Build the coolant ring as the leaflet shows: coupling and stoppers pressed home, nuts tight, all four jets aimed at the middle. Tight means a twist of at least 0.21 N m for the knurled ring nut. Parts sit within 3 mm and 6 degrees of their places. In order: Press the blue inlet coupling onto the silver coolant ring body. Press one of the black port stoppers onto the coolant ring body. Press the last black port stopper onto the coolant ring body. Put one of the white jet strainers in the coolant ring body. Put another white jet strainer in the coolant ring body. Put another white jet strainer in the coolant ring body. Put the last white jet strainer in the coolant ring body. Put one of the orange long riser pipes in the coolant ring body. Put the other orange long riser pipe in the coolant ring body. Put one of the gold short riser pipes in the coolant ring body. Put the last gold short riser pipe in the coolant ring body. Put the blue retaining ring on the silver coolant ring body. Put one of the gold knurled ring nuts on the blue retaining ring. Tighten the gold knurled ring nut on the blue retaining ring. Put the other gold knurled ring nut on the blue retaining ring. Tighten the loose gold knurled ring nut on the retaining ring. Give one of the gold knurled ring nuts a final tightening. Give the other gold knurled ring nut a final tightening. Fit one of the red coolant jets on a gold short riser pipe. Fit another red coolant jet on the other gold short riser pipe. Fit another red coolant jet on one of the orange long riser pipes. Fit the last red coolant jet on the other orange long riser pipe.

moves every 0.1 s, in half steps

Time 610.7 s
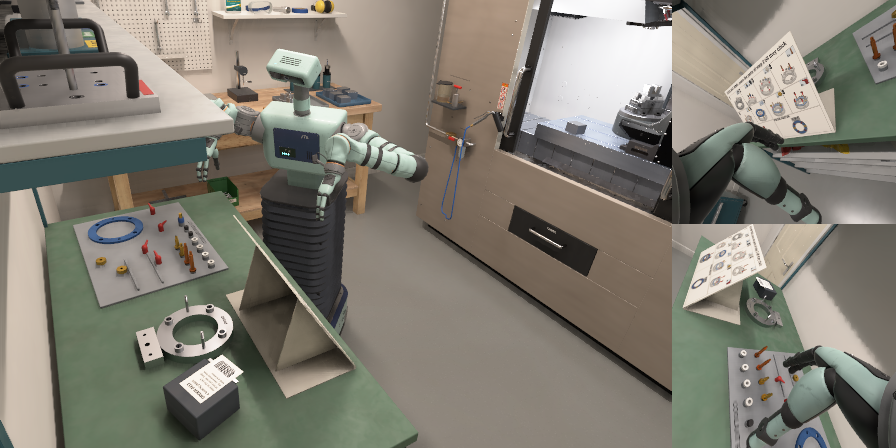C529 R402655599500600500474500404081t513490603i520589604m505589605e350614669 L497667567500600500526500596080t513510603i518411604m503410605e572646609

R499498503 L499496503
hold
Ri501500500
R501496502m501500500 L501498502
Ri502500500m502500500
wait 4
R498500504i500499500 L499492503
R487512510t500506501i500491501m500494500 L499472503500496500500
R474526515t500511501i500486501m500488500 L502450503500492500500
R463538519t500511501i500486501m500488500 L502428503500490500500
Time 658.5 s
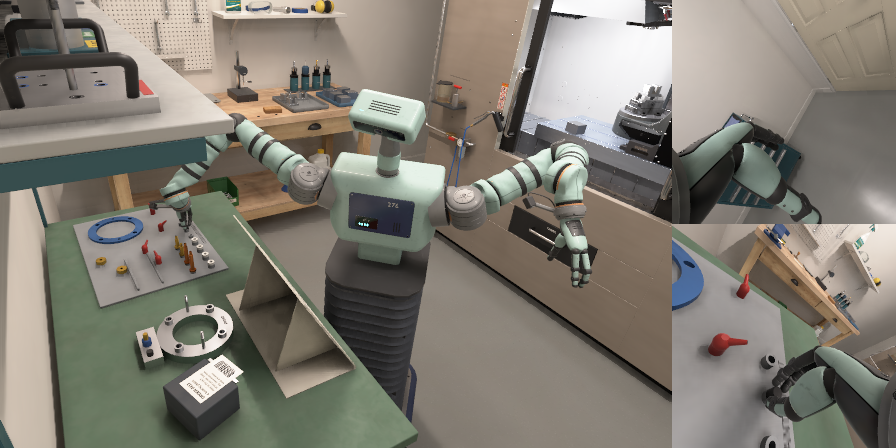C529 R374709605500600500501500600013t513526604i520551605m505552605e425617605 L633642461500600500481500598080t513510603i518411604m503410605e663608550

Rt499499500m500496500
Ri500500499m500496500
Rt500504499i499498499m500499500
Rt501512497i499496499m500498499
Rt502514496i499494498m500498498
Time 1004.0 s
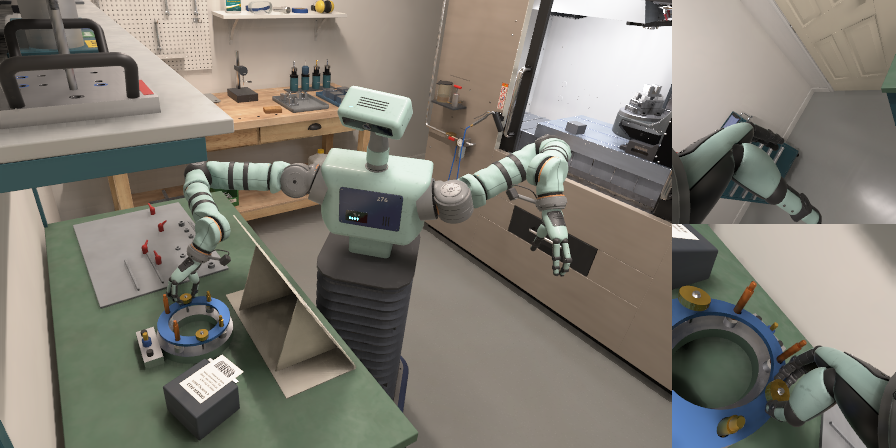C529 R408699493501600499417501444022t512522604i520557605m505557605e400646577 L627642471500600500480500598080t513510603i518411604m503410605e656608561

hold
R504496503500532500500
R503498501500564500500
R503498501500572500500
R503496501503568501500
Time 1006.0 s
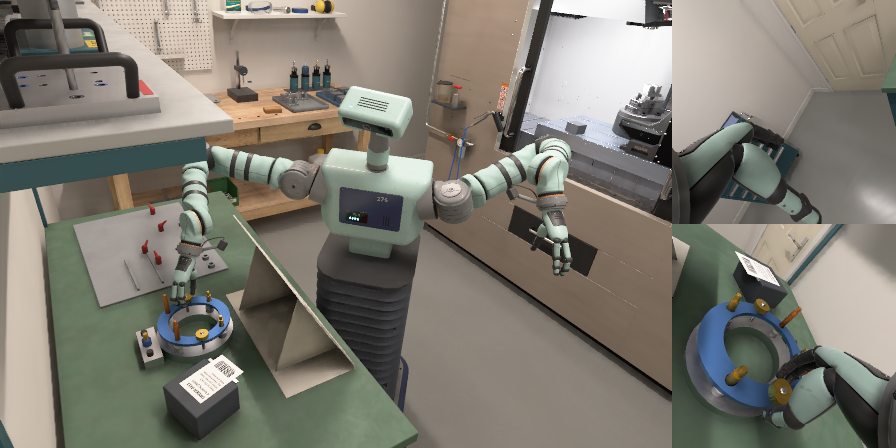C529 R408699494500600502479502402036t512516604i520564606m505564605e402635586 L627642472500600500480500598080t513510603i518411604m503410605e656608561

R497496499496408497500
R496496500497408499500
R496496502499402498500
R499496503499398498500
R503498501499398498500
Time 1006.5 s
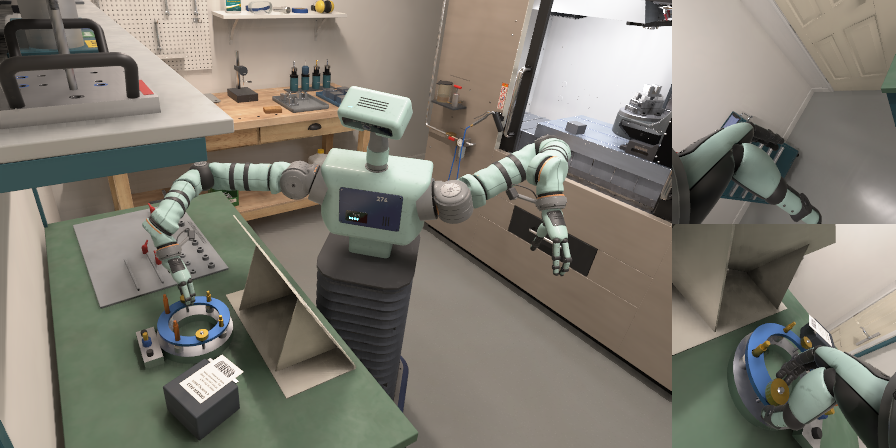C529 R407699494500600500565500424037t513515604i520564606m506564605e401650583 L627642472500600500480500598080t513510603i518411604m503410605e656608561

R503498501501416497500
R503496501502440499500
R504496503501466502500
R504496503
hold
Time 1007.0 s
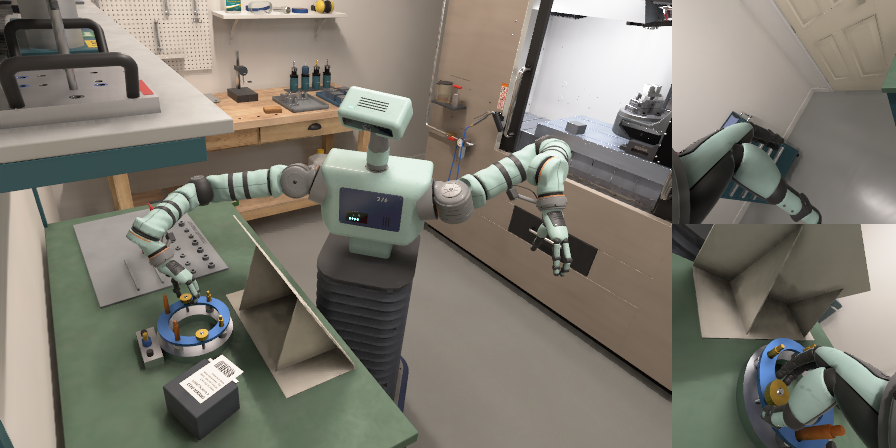C529 R408699493500600500589500454037t513515604i520564606m506564605e401657572 L627642472500600500480500598080t513510603i518411604m503410605e656608561

hold
Rt500501500i500498499m499499500
Rt500505500i500494499m499496500
Ri500495500
Rm500496500
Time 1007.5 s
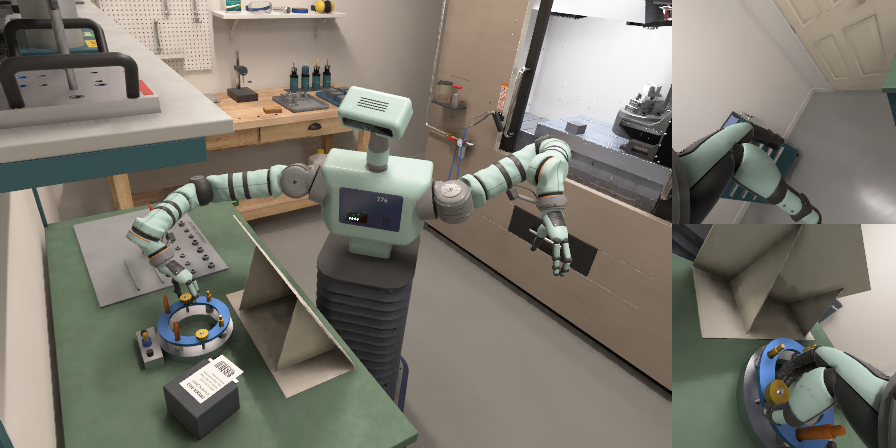C529 R408699493500600500589500454029t513518604i520559605m505561605e401657572 L627642471500600500480500598080t513510603i518411604m503410605e656608561

Rt500501500i500497500m500496500
Rt500498500i500495500m500496500
Rm500496500
Ri500501500m500498500
Rt501507499i500498499m500498499
Rt501513497i499495498m500496498
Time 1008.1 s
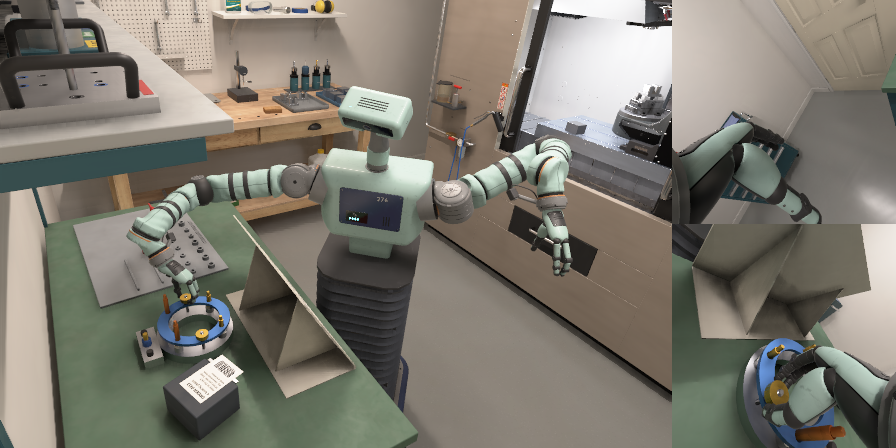C529 R408699493500600500589500454027t513517604i520557605m505557605e401657572 L628642471500600500480500598080t513510603i518411604m503410605e656608561

R499496503500502500500t501514497
R499496503500534500500i499494499m500495499
R501498502500576500500t501512498m500494498
R502496504500596500500t502513497i499492498m500493497
R502496504500600500500t502516496i499491497m500492497
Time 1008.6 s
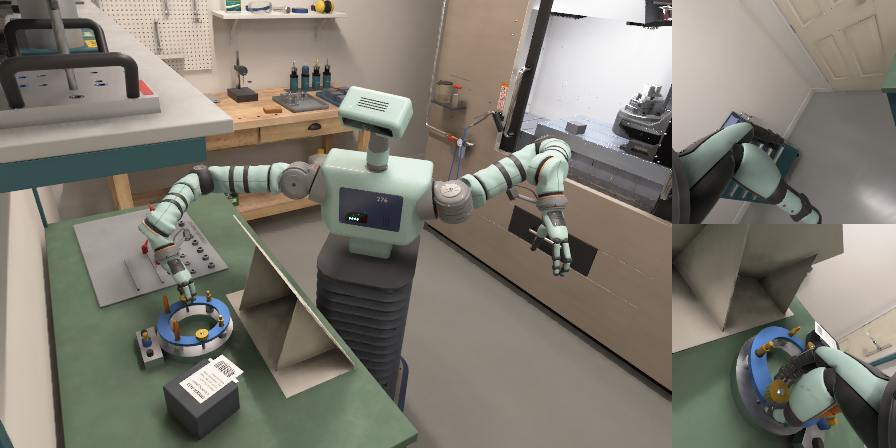C529 R408699493500600501558500419024t512521604i520557605m505557605e401650583 L627642472500600500480500598080t513510603i518411604m503410605e656608561

R501498502500596500500t503517495i499490497m500490496
R501498502497590499500
R504498503499588498500
R505498504499586498500
R502498504500588500500
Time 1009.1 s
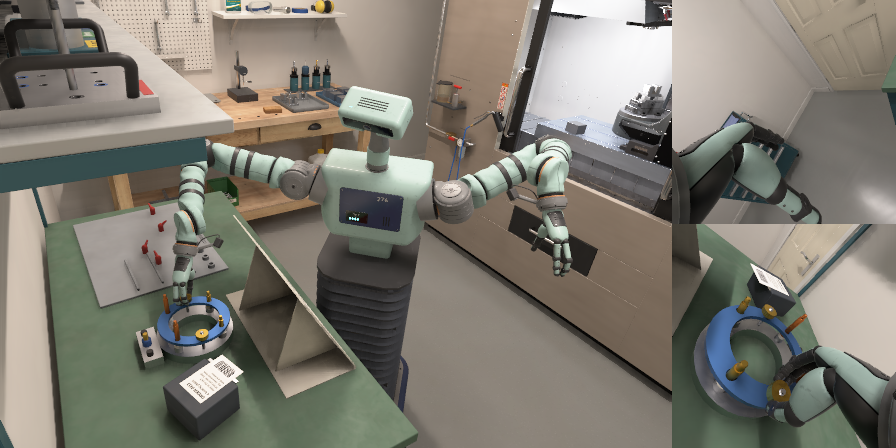C529 R408699493501600501476501403022t511522604i521556605m506558605e403632586 L627642471500600500480500598080t513510603i518411604m503410605e656608561

R501498502498596501500
R501496502498594501500
R502496504499574503500
R504496503501548502500
R504496503501524502500
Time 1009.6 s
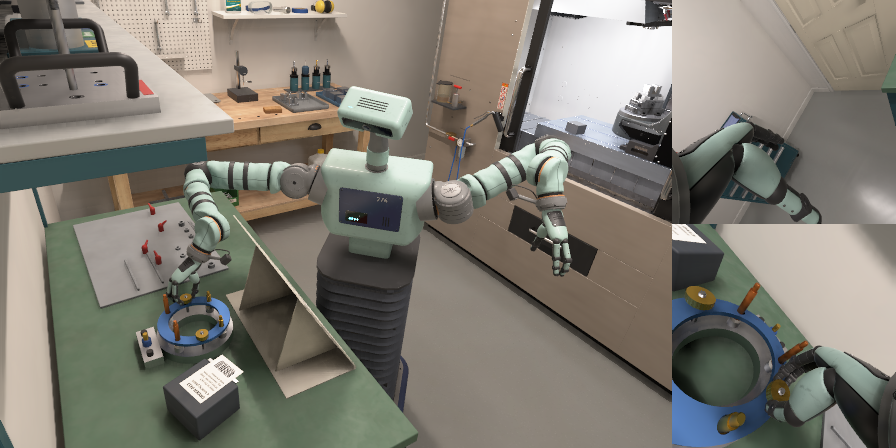C529 R408699493501600499418501443023t512522604i521556605m506558605e400646577 L627642471500600500480500598080t513510603i518411604m503410605e656608561

hold
hold
Rt504515496
hold
hold
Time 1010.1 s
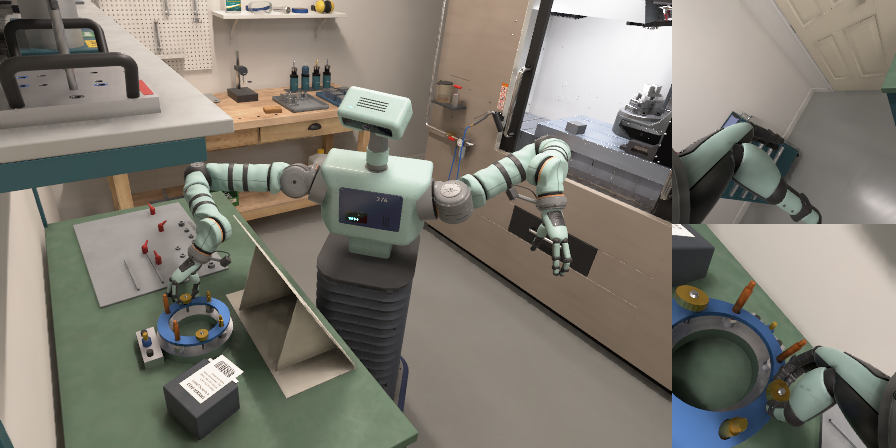C529 R408699493500600499416500446023t512522604i521556605m506558605e400647576 L627642471500600500480500598080t513510603i518411604m503410605e656608561

hold
hold
R504496503500498500500t503512497i498493498m499492497
R504496503500492500500t501504499i499498499m500497499
R502496504500484500500t500499500i500501500m500501500
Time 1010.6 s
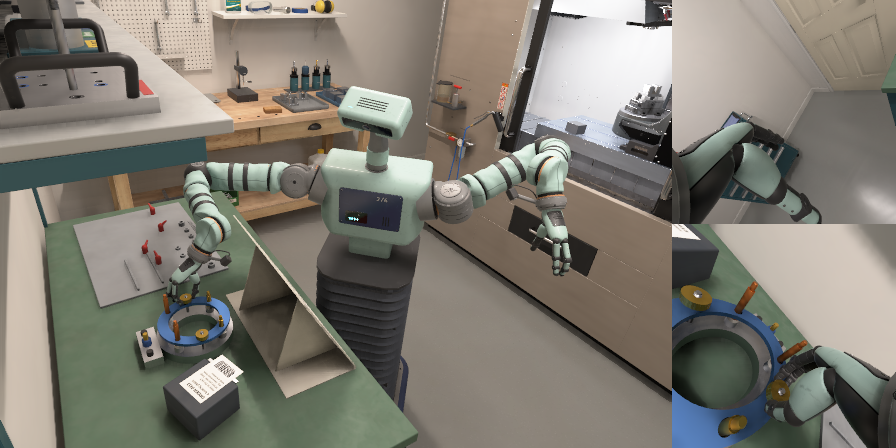C529 R408699493500600499418500442024t513521604i520557605m506559605e400647577 L627642471500600500480500598080t513510603i518411604m503410605e656608561

R502496504500472500500t500499500m500501500
R502496504500446500500t500498500i500501500m500502500
R500498504499422498500t500498500i500502500m500502500
R500498504499412498500t500496500i500504500m501504500
R502496504500410500500
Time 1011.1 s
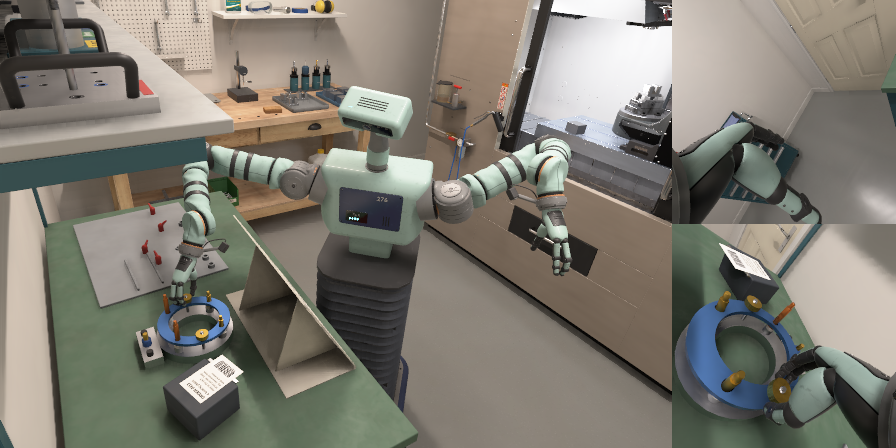C529 R408699494501600501468501405032t513518604i521561605m506563605e402635585 L627642472500600500480500598080t513510603i518411604m503410605e656608561

R500496500500410500500
R497496499497410499500
R496496500497412499500t500499500m499499500
R498496501499414498500i500501500
R501496502499430498500t500499500
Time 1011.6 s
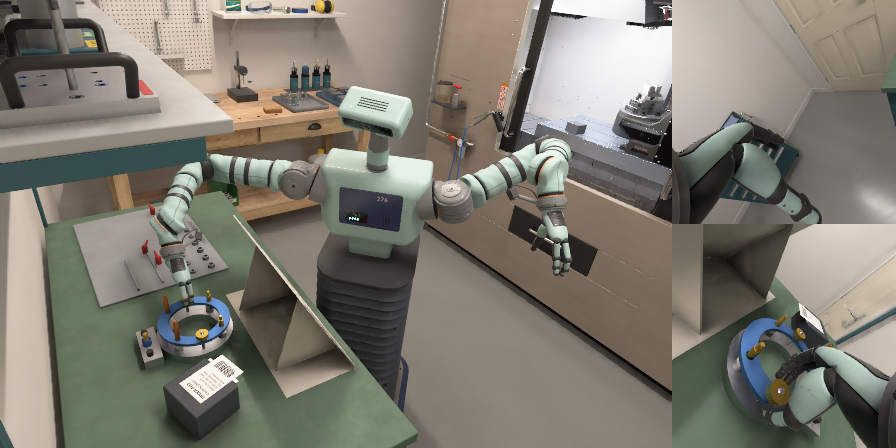C529 R408699494500600500548500412035t513516604i521563605m506563605e401643585 L627642472500600500480500598080t513510603i518411604m503410605e656608561

R503496501499452498500i499501500
R503496501499474498500
Rt500499501
hold
hold
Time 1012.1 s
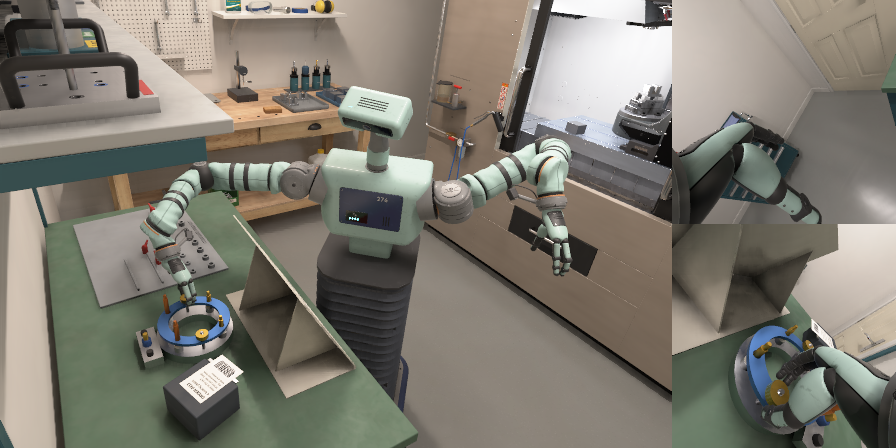C529 R408699494501600500562499421036t513515605i520564605m506563605e401649582 L627642472500600500480500598080t513510603i518411604m503410605e656608561

hold
hold
hold
R499496503
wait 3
Rt500506500i500495500m500495500
hold
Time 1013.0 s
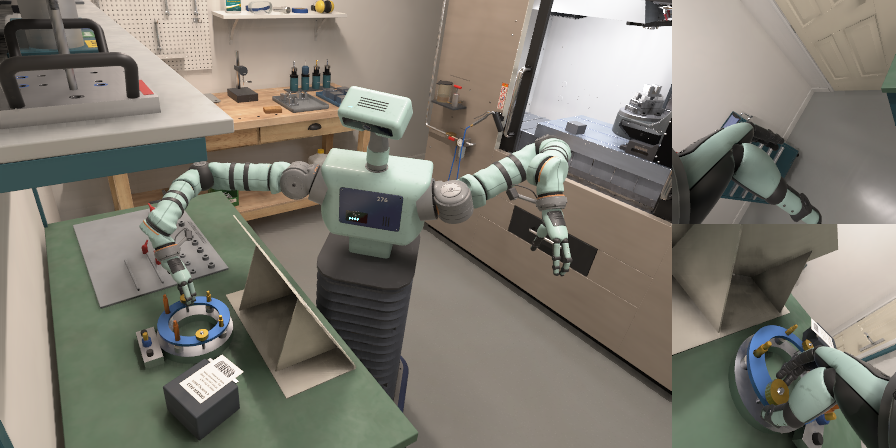C529 R407699494501600500562499421035t513516605i520563605m506562605e401649582 L627642472500600500480500598080t513510603i518411604m503410605e656608561

Rt500506500m500495500
Rt500506500i500495500m500495500
Rt500501500i500495500m499500500
Rt500502499i501500500m499499500
Rt501509497i500497499m499496498
Rt501517495i499494498m500492497
Rt501516496
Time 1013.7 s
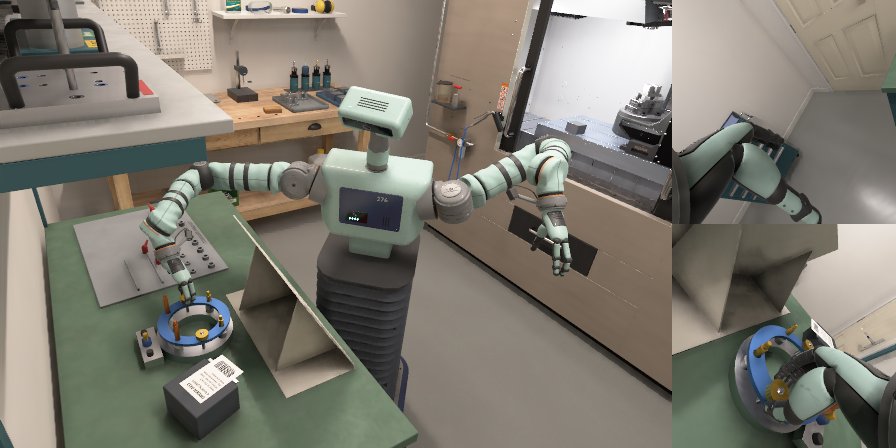C529 R407699494501600500561499421024t513522604i520558605m505558605e401649582 L627642472500600500480500598080t513510603i518411604m503410605e656608561

hold
R501496502501522502500t500514497
R501498502503562501500
R501498502500588500500t501514496i499493499m500492498
R502498504500590500500t501517495i499492498m499491497
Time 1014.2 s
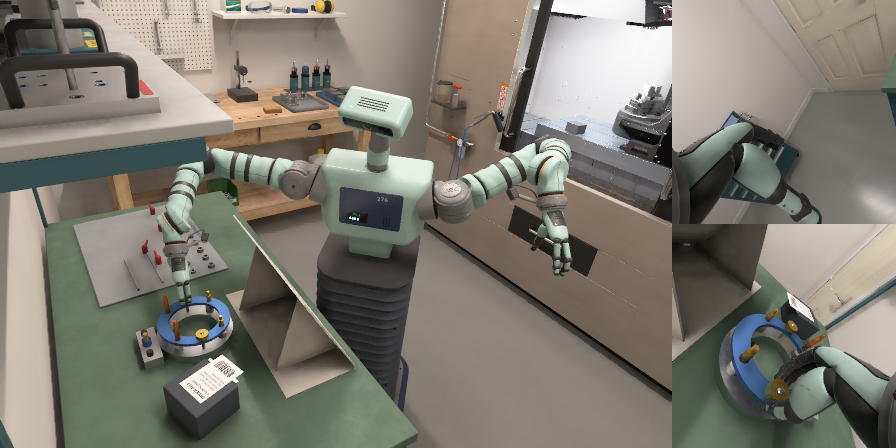C529 R408699494500600501518501402023t512523604i520558605m506559605e402638586 L628642472500600500480500598080t513510603i518411604m503410605e656608561

R502498504500586500500t502519494i498491498m499490497
R501500502500588500500i498491497m499488496
R501498502499586498500t504518494
R498496501497572499500
R498496501498552501500
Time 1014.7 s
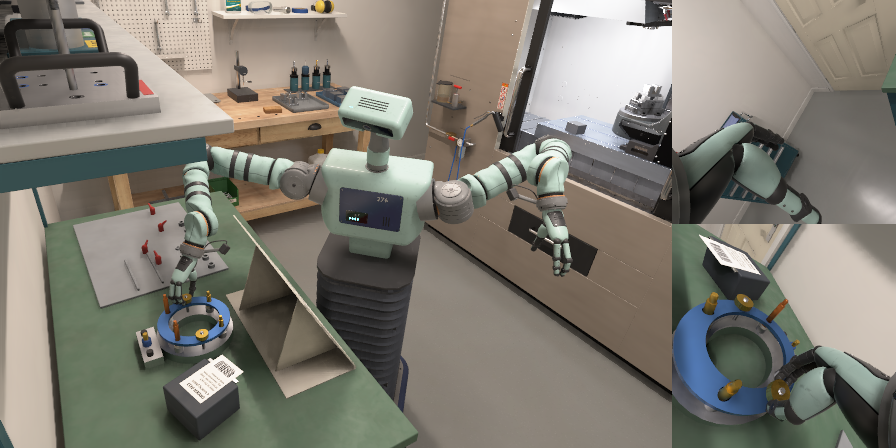C529 R408699493502600500447501415023t511523604i520557605m505558605e402635584 L628642471500600500480500598080t513510603i518411604m503410605e656608561

R499496503499528503500t504516495i499493498m500490496
Rt504518494i499492498
Rt505519494m499489496
hold
Rt504515496i499494499m499492498
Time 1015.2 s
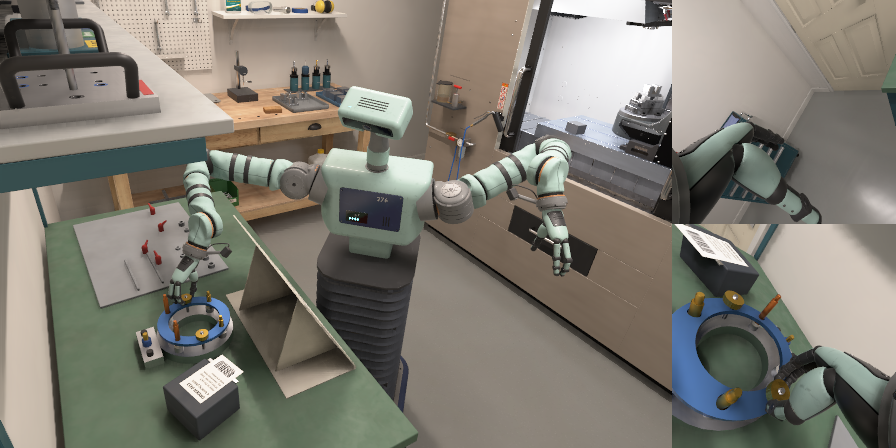C529 R408699493501600499441500419023t512523604i520557605m505559605e401638583 L627642471500600500480500598080t513510603i518411604m503410605e656608561

R499496503500498500500t501505499i500498499m500497499
R499496503500494500500t500499500i500501500m501500500
R499498503500484500500t500499500i500501500m501501500
R500498504500472500500t500498500i500502500m500502500
R500498504502448499500t500498500i500502500m500503500
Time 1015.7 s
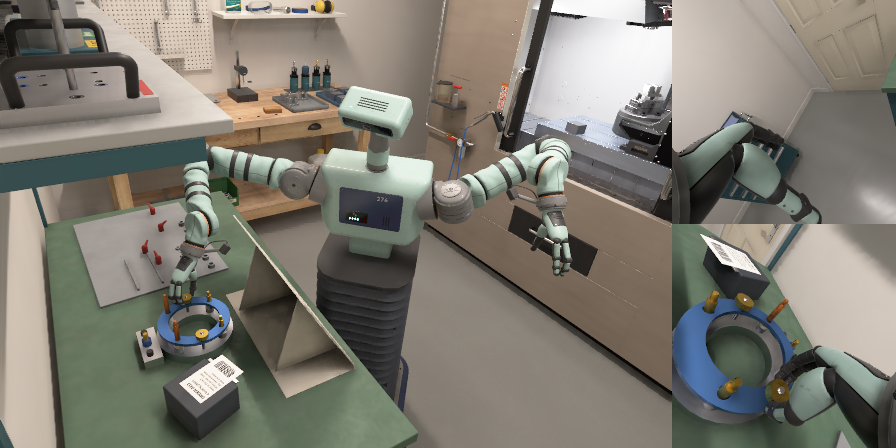C529 R408699494501600500456501410028t512520604i520560605m506561605e402635584 L627642472500600500480500598080t513510603i518411604m503410605e656608561

R502500504502426499500t500494500i500505500m500505500
R501498502499416498500i499505500
R496496502497416499500t501496500m500502500
R496494500497416499500i500501500m499499500e489562501
R500496500499414498500i500499500
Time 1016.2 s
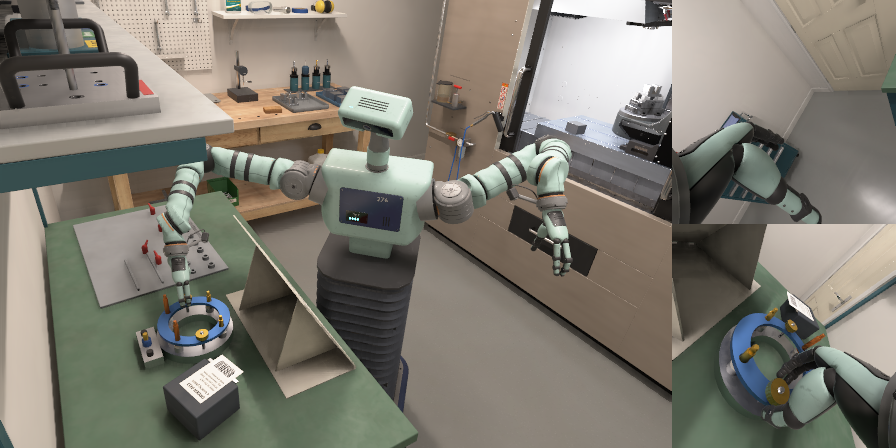C529 R407699494500600501533501405037t512515604i520565605m506564606e402636586 L628642472500600500480500598080t513510603i518411604m503410605e656609561

R501498502499414498500
R501498502499418498500
R503496501500434500500
R504496500500454500500
R504496503500476500500
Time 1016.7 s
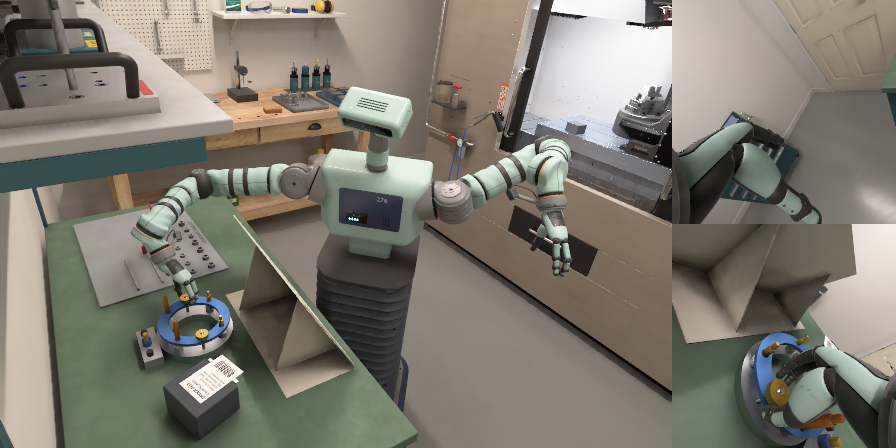C529 R407699493501600500580499441036t512515604i520564605m505563605e401654577 L627642471500600500480500598080t513510603i518411604m503410605e656609561

hold
hold
hold
Rt500503500i500498500m500497500
Rt500505500i500496500m500495500
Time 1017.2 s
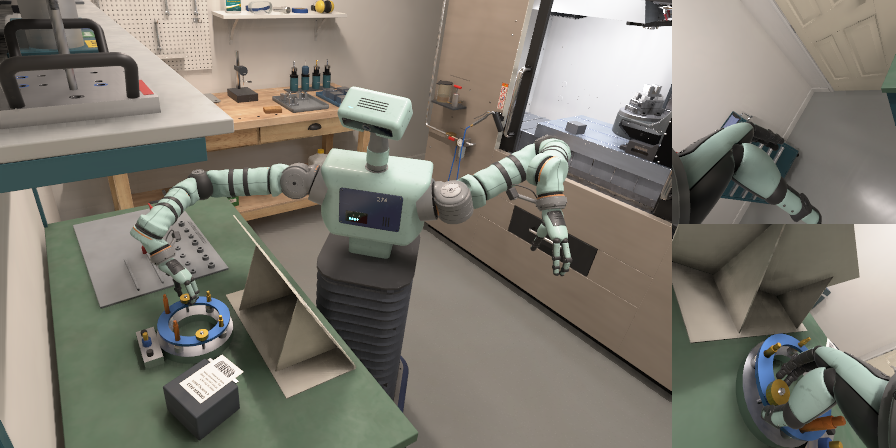C529 R407699494501600500581499442034t512516604i520563605m505562605e401654576 L627642472500600500480500598080t513510603i518411604m503410605e656609561

Ri500496500m500495500
Rt500505500i500496500m500495500
Rt500504500i500496500m500499500
Rt500504500i500496500
R501498502500506500500t500499500i500496500
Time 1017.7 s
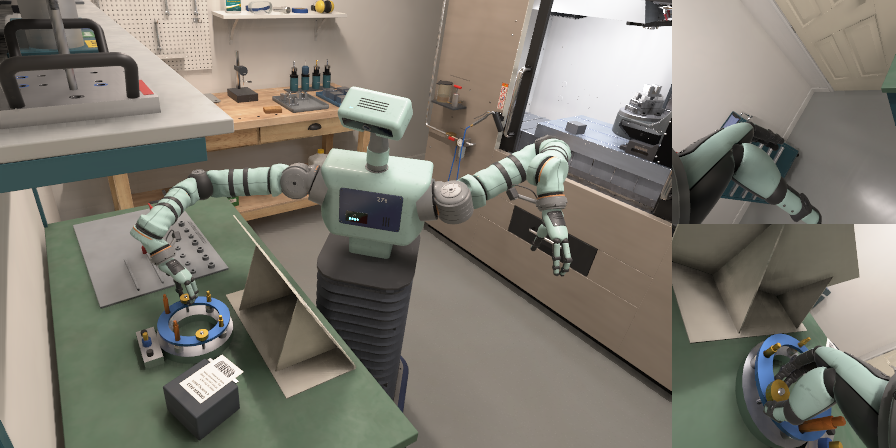C529 R408699494501600500581499441026t512521605i520558605m505559606e401654576 L627642472500600500480500598080t513510603i518411604m503410605e656609561

R501498502500534500500t501505499i500499500m500496499
R501498502501566502500t501515496i499494498m500491497
R499496503501580502500t503525492i498490497m500487495
R501496502500576500500t504527490i498487496m500486494
R501496502497546499500t505525490
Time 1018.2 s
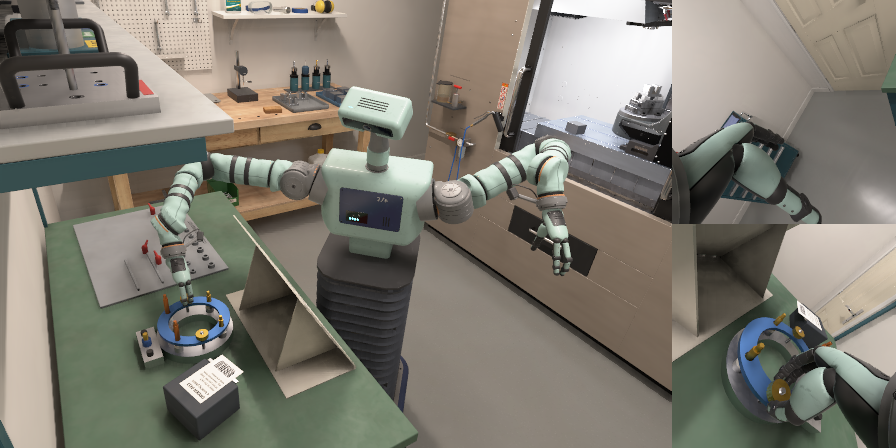C529 R408699494501600501535500406022t509523604i520556605m506558605e401642585 L628642472500600500480500598080t513510603i518411604m503410605e656609561

R501496502497516499500t507525490
hold
hold
hold
Rt510525490
hold
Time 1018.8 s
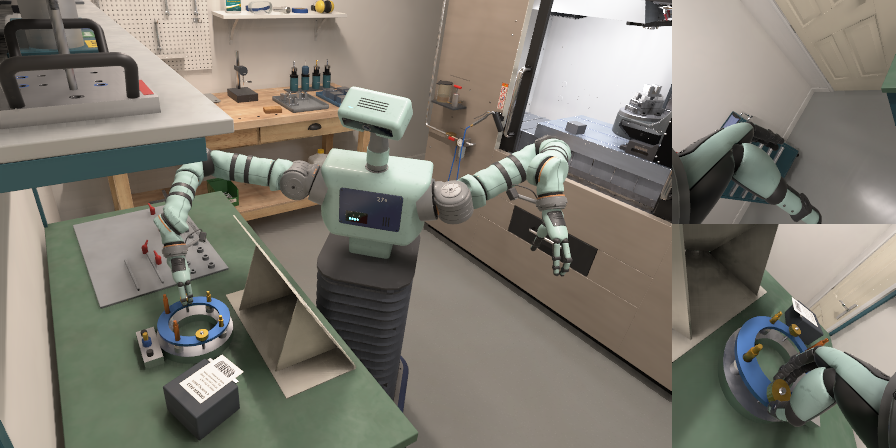C529 R408699494501600500532500405022t509523604i521556605m506558605e402639586 L627642472500600500480500598080t513510603i518411604m503410605e656609561

hold
hold
R501496502500500500500t508521493i498491497m499488496
R501496502500494500500t503508498i499496499m499495499
R500496500500484500500t500499500i500501500m500501500
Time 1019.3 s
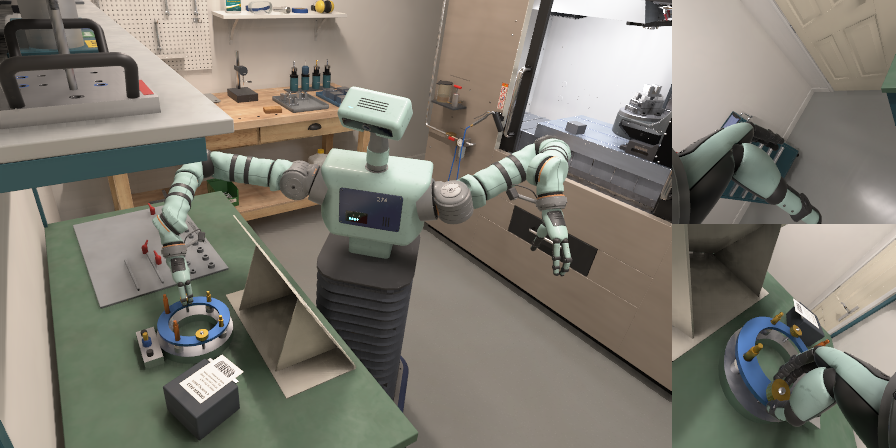C529 R408699494501600500536500407023t510522604i521557605m506559606e401640586 L627642472500600500480500598080t513510603i518411604m503410605e656609561

R500496500500474500500i500501500
R501496502500452500500t499499500i500502500m501502500
R501496502498438501500t499499500i500502500m500503500
R500496500498458501500t500495500i500505500m500505500
R501498502500484500500t501494500
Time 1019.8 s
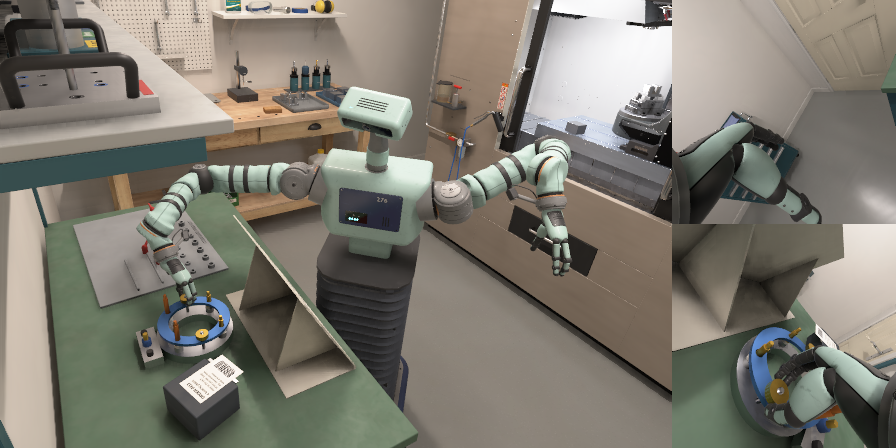C529 R407699493501600499568499427032t510518604i521561605m506563606e401651581 L627642471500600500480500598080t513510603i518411604m503410605e656609561

Rt502495500i499504500m500502500
Rt502498500
R501496502
hold
Rt501505500i500495500m499494499
hold
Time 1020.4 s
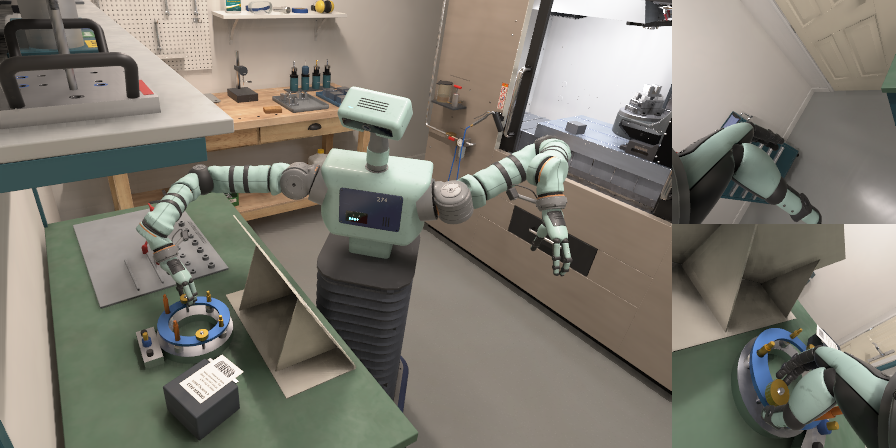C529 R407699493501600500569499427035t512515604i520563605m506563606e401652580 L627642472500600500480500598080t513510603i518411604m503410605e656609561

Rm499494500
Rt500504500i500495500m500495500
Ri500495500m500498500
Rt500499500i500495500m500501500
R501496502501514502500t500504499i499498499m500497499
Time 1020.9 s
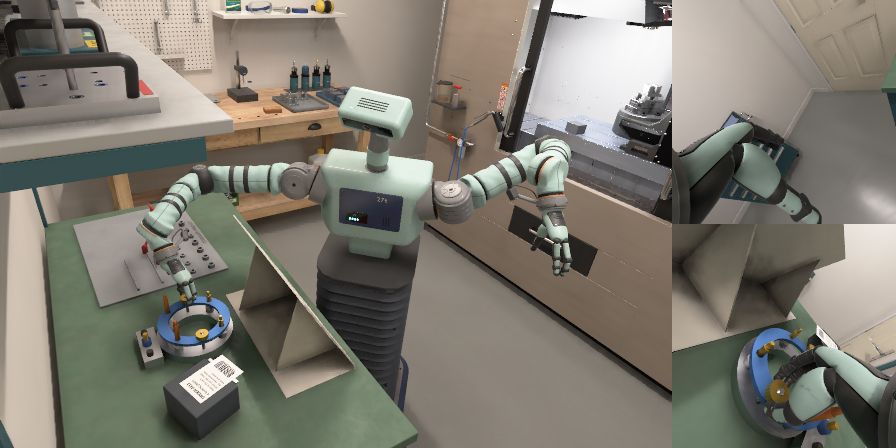C529 R408699493501600500569499427026t513519604i521557606m505558606e401652580 L627642471500600500480500598080t513510603i518411604m503410605e656609561

R499496503501540502500t501514496i499494498m500492497e501460527
R500496504500558500500t502521494i498492497m500489496
R502496504500564500500t503521494i498489497m500488496
R501496502499550498500t505522492i498488496m499487495
R501496502499524498500t507523492m499486495
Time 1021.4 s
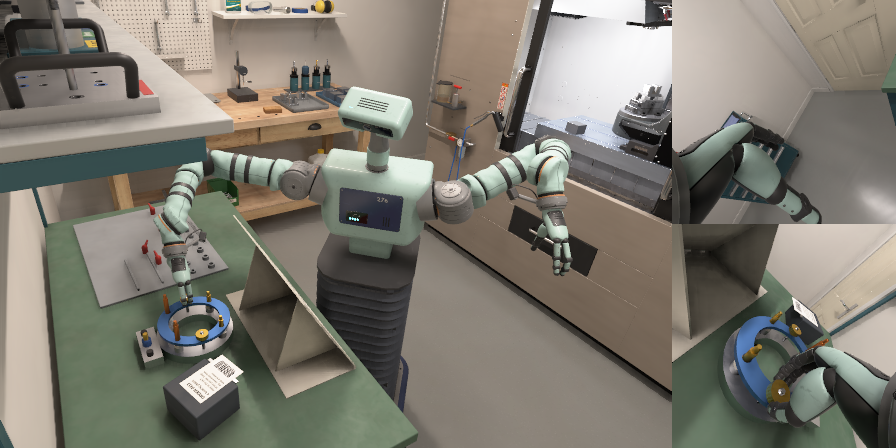C529 R408699494501600500529500404022t508522603i521555605m506558605e402638586 L628642472500600500480500598080t513510603i518411604m503410605e656609561

Rt509523492
Rm499486494
hold
Rt510524492
hold
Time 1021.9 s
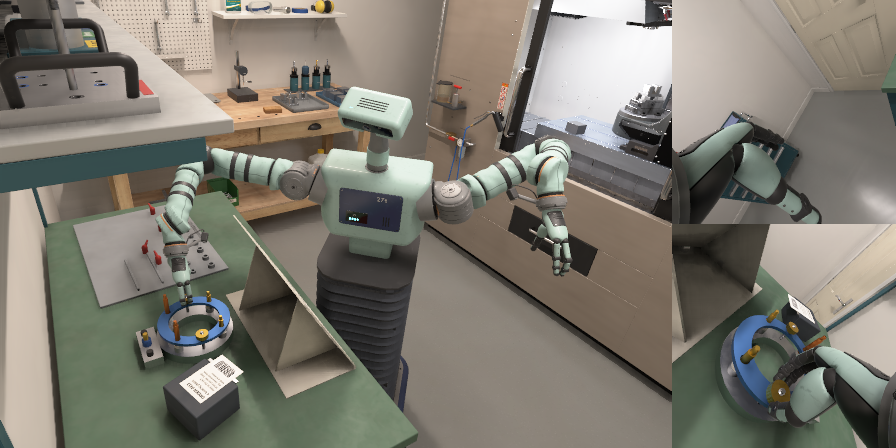C529 R408699494501600500527500404021t508522604i521555605m505557605e402637586 L627642471500600500480500598080t513510603i518411604m503410605e656609561

hold
Rt511524491
hold
Rt506514496i498494498m500492497
Rt500501500i500499500m500499500
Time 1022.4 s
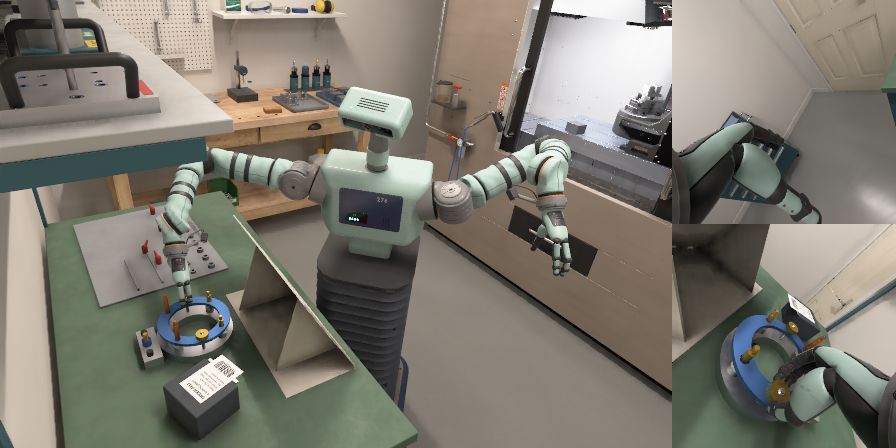C529 R408699494501600500527500404023t509522604i521556605m505558605e402637586 L627642472500600500480500598080t513510603i518411604m503410605e656609561

Rt499499500i500501500m500501500
Rt500499500i500501500m500501500
Rt500498500i500502500m500502500
Rt500498500i500502500m500502500
Rt502492500i500508500m500507500
Rt503493500i499509500m500506500
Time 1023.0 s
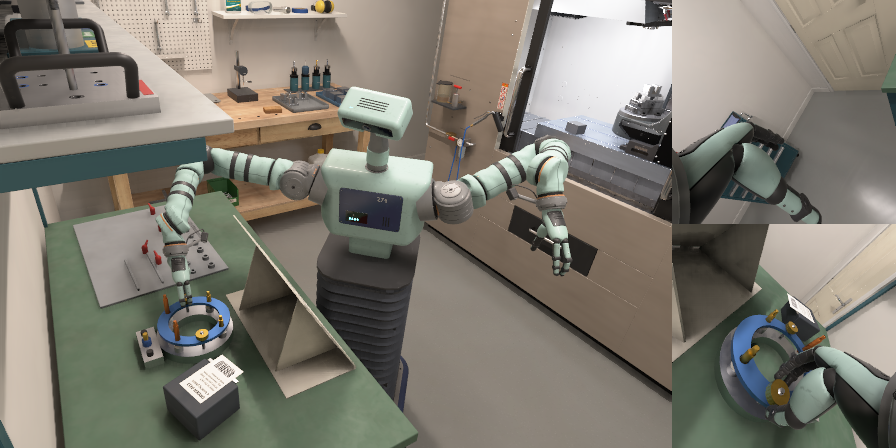C529 R408699494501600500527500404034t509516604i521562605m505563606e402637586 L627642472500600500480500598080t513510603i518411604m503410605e656609561

Ri499506500
Rt502498500
hold
hold
Rt501500501m500499500
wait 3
Rt500506500i500495501m500495500
hold
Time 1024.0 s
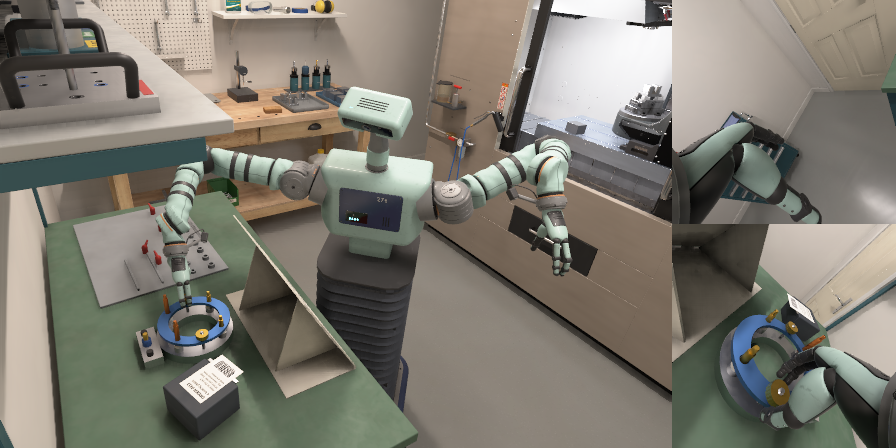C529 R408699494501600500527500404039t512514605i520565605m505565606e402637586 L627642472500600500480500598080t513510603i518411604m503410605e656609561

Ri500495500m500495500
Rt500505500i500493500m500494500
Rt500505500i500493500m500494500
Rt500505500m500494500
Rt500504499i499497499m500497499
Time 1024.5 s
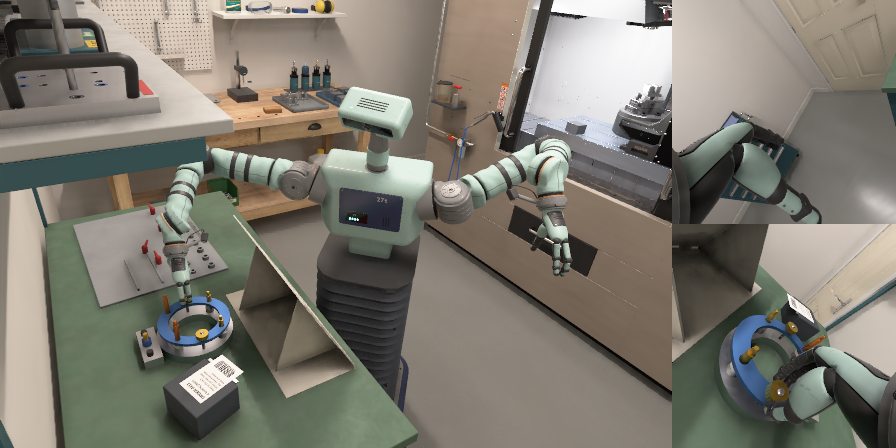C529 R408699493501600500527500404024t512521605i520557606m505558606e402637586 L627642471500600500480500598080t513510603i518411604m503410605e656609561

Rt502516495i498492497m500492496
Rt503527490i498487495m499487494
Rt504531487i498484494m499485493
R499496503500516500500t503528489i498485495m499485494
R498496501501550502500t501521493i498489497m500488496
R501498502503574501500t501523492i497488497m500487495
R499498503500580500500t503526490i497487496m500485494
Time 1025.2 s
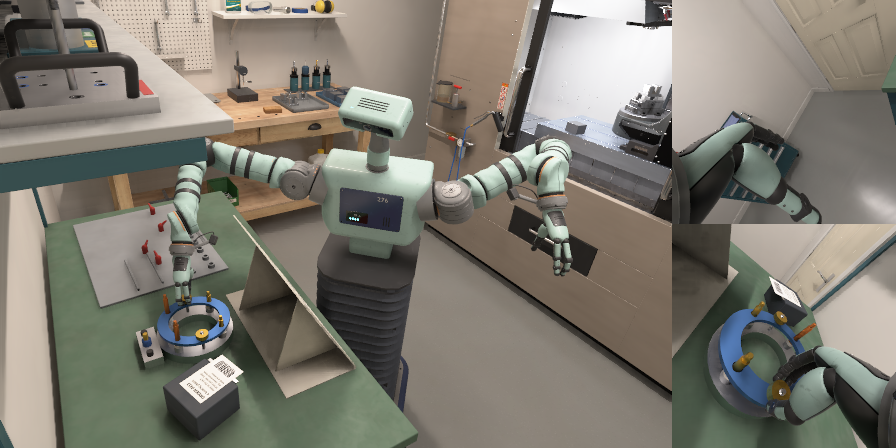C529 R408699494501600501495501400021t510523604i521555605m505559606e403631585 L628642472500600500480500598080t513510603i518411604m503410605e656609561

R496498502498566501500t506529488i497486495m499482492
R495498503498536501500t509528488
hold
R493496504t511529488m499481492
hold
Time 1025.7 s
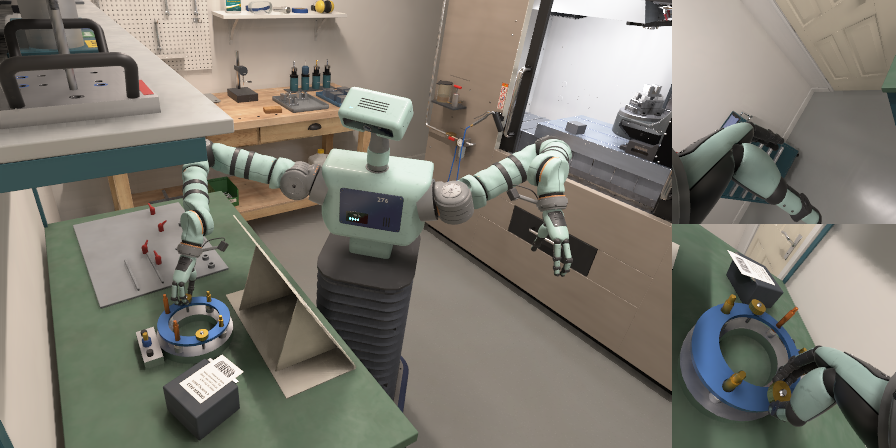C529 R408699493501600500466501406021t508523604i521553605m506559606e403632585 L628642471500600500480500598080t513510603i518411604m503410605e656609561

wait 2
Rt511529488
hold
Rt512529488
hold
R499498503500500500500
Rt512530487
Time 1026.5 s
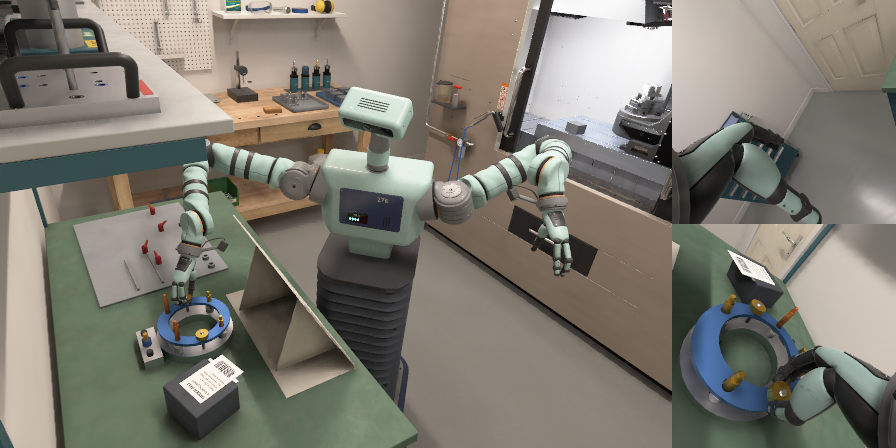C529 R409699493501600500466501406021t510523604i521553605m506558606e403632585 L628642471500600500480500598080t513510603i518411604m503410605e656609561

hold
hold
R501498502500500500500
hold
hold
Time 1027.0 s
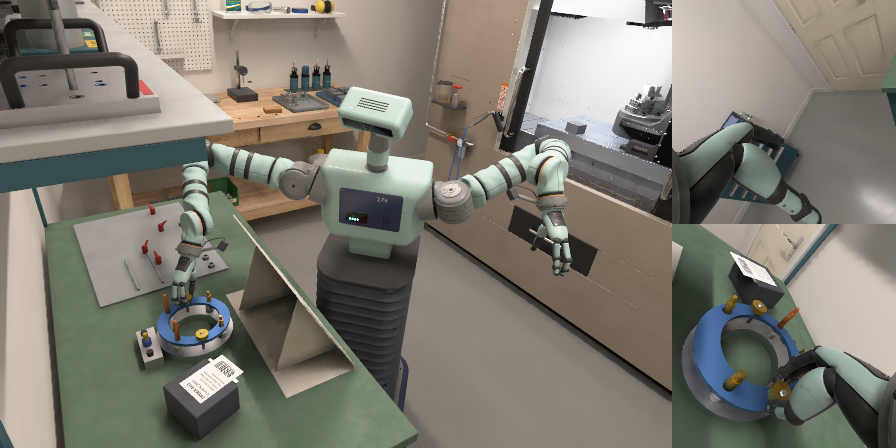C529 R409699493501600500467501406021t512523604i521553605m506559606e402632585 L627642472500600500480500598080t513510603i518411604m503410605e656609561

hold
Rt505526488m498481491
Rt497519492i497487495m498479490
Rt493509496i498489496m499484494
Rt493508497
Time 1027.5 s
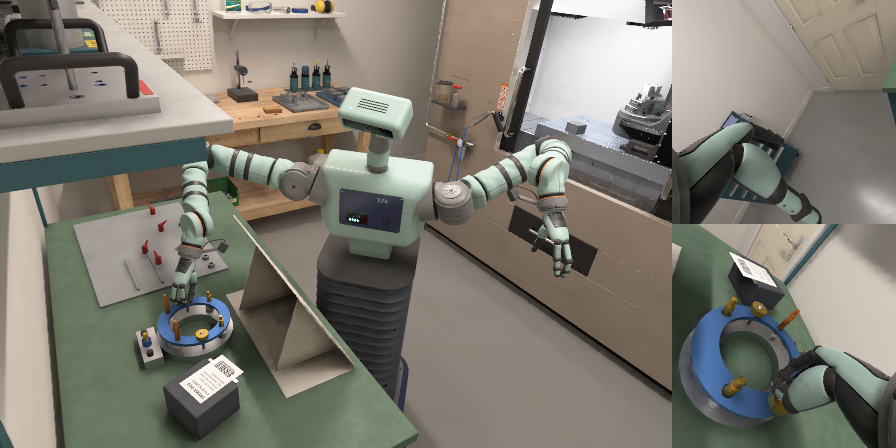C529 R409699492502600500467501406000t523543597i519548604m502554605e402633585 L628642471500600500480500598080t513510603i518411604m503410605e656609561

Rt494506498i499491497m504487495
Rt492495502i499499499m501494497
Rt492478506i501511501m501506499
Rt491470507i501514501m501511500
Rt489465507i501515501m501511500
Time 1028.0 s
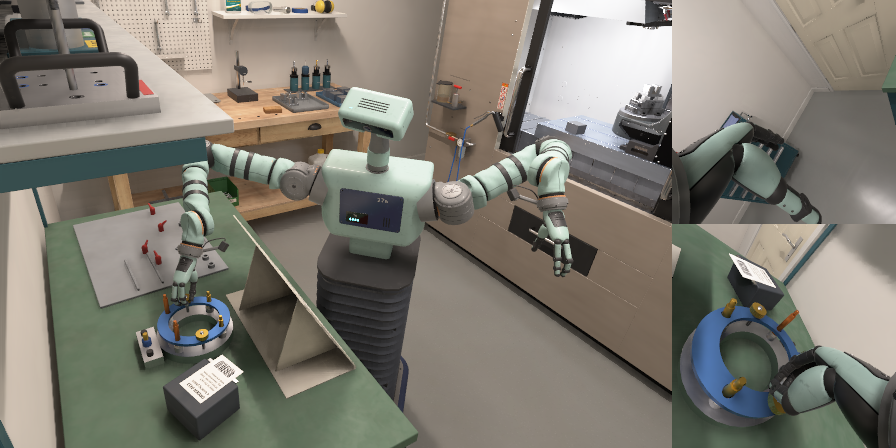C529 R409698492501600500467500406013t523535600i520559605m505561605e402632585 L628642471500600500480500598080t513510603i518411604m503410605e656609561

Rt488462506m501508501
R494500506t488475500m500503500
Rt496496499
Rt500506500m500499500
hold
